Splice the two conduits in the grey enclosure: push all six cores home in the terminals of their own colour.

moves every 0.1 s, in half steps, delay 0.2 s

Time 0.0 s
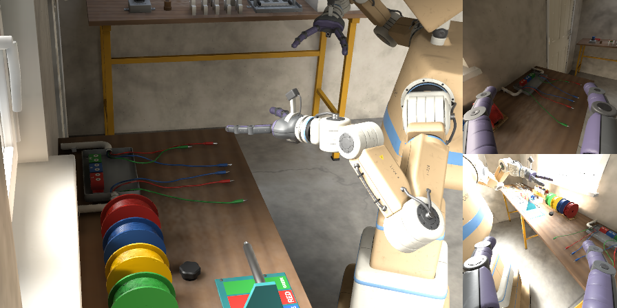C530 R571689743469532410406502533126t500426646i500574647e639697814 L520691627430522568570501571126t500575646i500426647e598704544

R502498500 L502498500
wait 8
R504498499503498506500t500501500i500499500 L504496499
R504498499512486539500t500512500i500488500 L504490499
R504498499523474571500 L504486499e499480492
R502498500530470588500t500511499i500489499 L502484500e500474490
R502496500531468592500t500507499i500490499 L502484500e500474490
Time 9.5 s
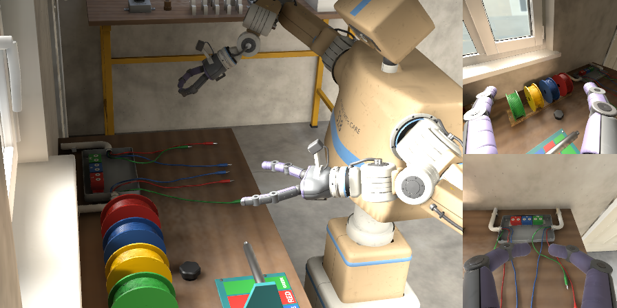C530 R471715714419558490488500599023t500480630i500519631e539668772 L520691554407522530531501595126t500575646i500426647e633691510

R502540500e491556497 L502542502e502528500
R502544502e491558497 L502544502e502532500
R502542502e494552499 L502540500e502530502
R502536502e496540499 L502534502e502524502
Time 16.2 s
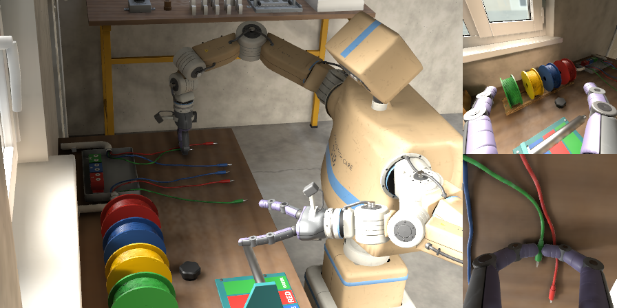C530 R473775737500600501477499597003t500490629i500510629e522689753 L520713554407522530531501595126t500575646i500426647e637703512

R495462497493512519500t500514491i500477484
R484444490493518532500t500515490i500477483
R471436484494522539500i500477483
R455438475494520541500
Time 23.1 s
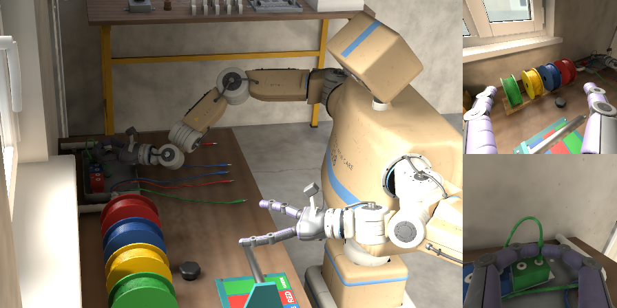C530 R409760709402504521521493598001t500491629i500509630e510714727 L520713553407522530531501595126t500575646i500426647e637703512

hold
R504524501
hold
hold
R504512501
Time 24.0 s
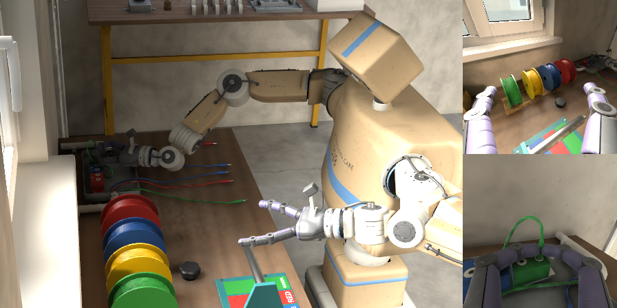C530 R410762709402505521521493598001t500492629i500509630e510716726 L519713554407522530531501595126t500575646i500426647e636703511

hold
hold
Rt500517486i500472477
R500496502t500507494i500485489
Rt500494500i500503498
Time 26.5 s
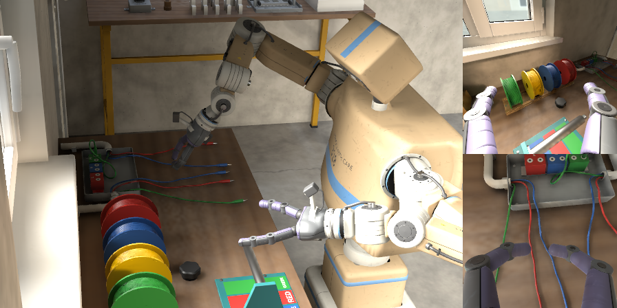C530 R475756684449586497492499600023t500480630i500520631e520675733 L520713553407522530531501595126t500575646i500426647e637703512

R614512452506484461500e499488458
R610522452508482458500
R604532453510480458500
R576540466508480462500
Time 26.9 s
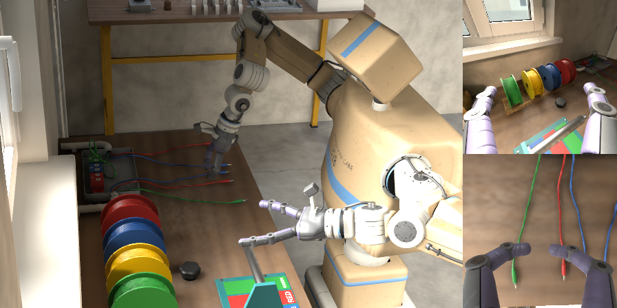C530 R496758675470595496483499599023t500480630i500520631e521671727 L520713553407522530531501595126t500575646i500426647e637703512

R549544480507480468500
R523528492505488481500
R508510499501496492500
hold
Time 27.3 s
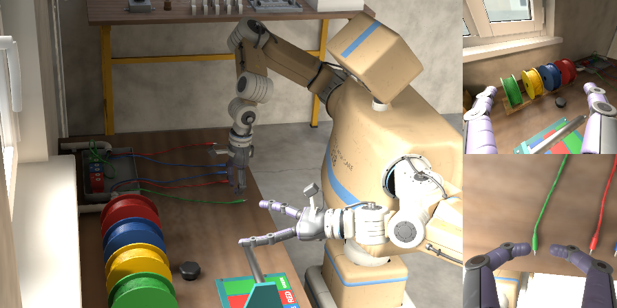C530 R512766667496600500469499595023t500480630i500520631e518675717 L520713553407522530531501595126t500575646i500426647e636703512

L503496504
R502500502
R502516502t500504498i500494497
R502530502t500502500i500497500
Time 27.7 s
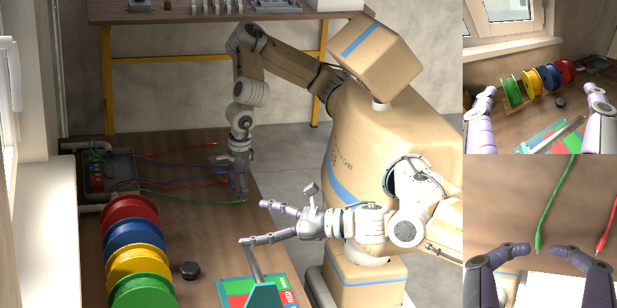C530 R513768666500600500467500595023t500480630i500520631e517676716 L520713554407522530531501595126t500575646i500426647e637703512

R502530502t500505498i500492497
R502524500t500498501i500501501
R502514502t500504498i500493497
R502508502t500499501i500503502
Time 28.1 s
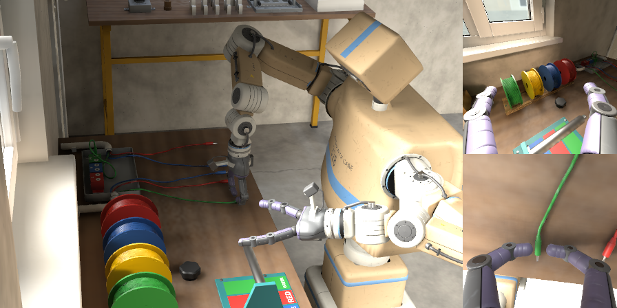C530 R514773666500600500467500595014t500484629i500514629e515680715 L520713554407522530531501595126t500575646i500426647e636703512

hold
hold
hold
Rt500505500i500495500
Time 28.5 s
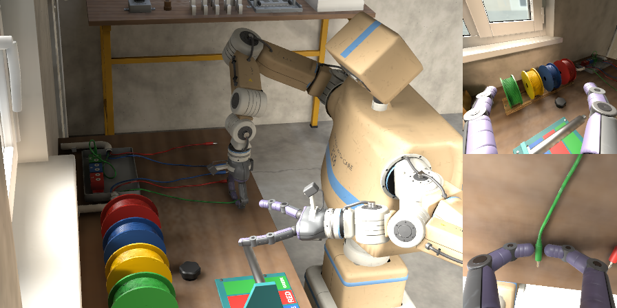C530 R514775666500600500467500595014t500484629i500515630e515681715 L520713554407522530531501595126t500575646i500426647e636703512

Ri500495500
Rt500505500i500495500
Rt500503500i500495500
Rt500503500i500495500
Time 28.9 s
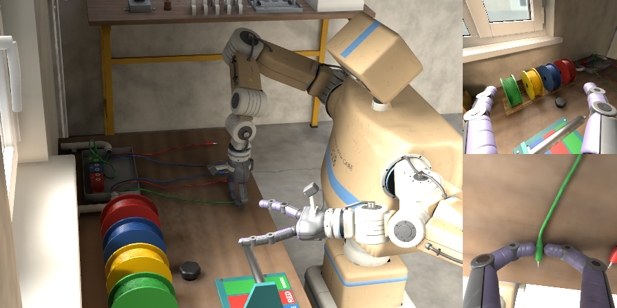C530 R514775666500600500467500595008t500487630i500512630e515681715 L520713554407522530531501595126t500575646i500426647e636703512

Rt500500499i500497498
Rt500503497i500493495
Rt500507495i500488492
Rt500508495i500488492
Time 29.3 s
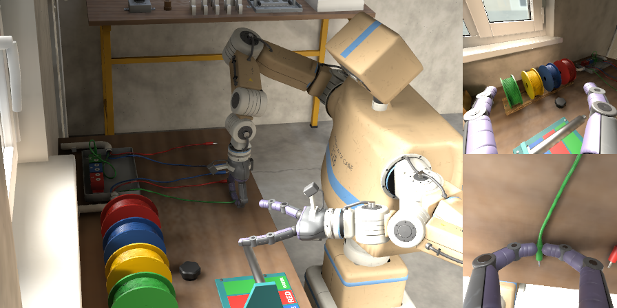C530 R514775666500600500467500595005t500488630i500510631e515681715 L520713554407522530531501595126t500575646i500426647e636703512

Rt500509495i500487493
hold
hold
R497480507497506509500t500512492i500481487
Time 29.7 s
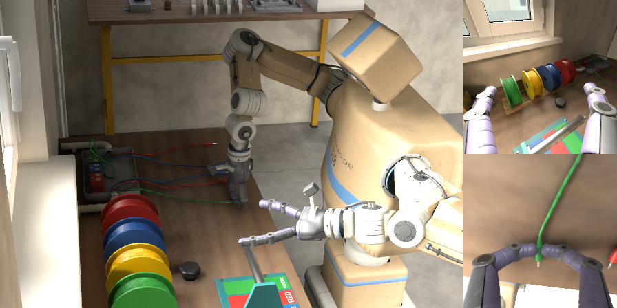C530 R514775666500600500467500595003t500490629i500509629e515681715 L520713554407522530531501595126t500575646i500426647e636703512

R487462510495514519500t500514490i500478484
R467446519493522530500t500515490i500477483
R444440529492524536500
R423442541492524538500e522464539
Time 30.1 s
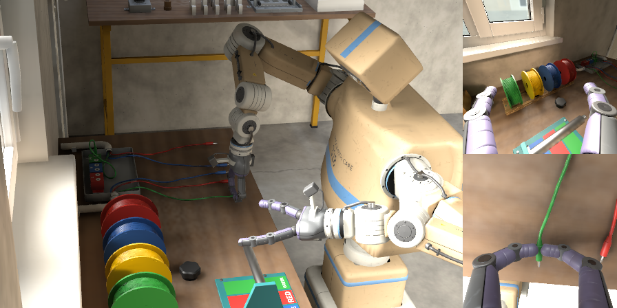C530 R510768668488599498476499597002t500490629i500509630e517677719 L520713554407522530531501595126t500575646i500426647e636703512

R408448545494522537500e520472537
R398454549496520537500
R394460549498516537500
R392466549498514537500
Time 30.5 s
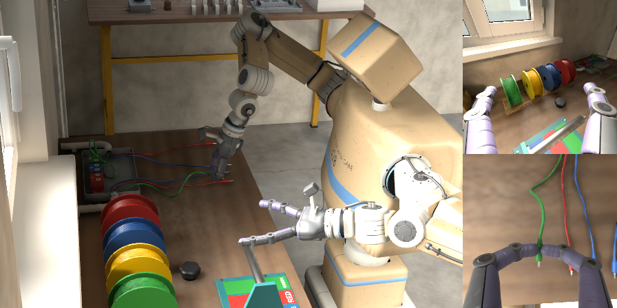C530 R493759675465593497491500600002t500490629i500509630e520671725 L520713554407522530531501595126t500575646i500426647e636704512

R392470548500514538500
R390476548500514538500
R390478546502512538500e491518507
R388482546502512538500e488522504
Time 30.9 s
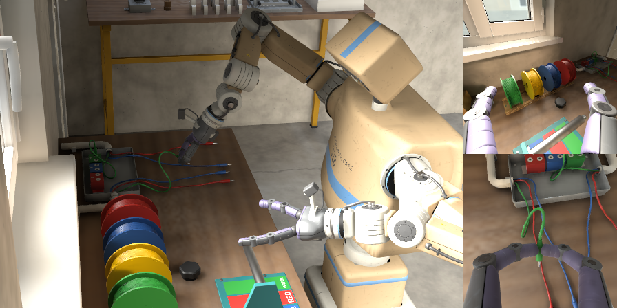C530 R470752685442581501501500600002t500490629i500509630e521672731 L520713554407522530531501595126t500575646i500426647e636704512

R388486544502512540500e484530499
R387490542503510544500e476550504
R389494540505510546500e472564502
R390500536505510546500e472576502
